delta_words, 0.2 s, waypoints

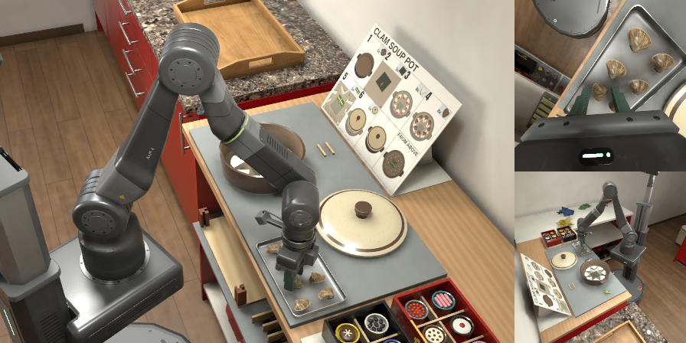R 109 1140 914, 0 100 0, 45 0 89, 41. Base. Camera 1179, 2 67 74, 100 -2 0

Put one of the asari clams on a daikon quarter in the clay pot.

R down 5 tipaway 0 B500500500
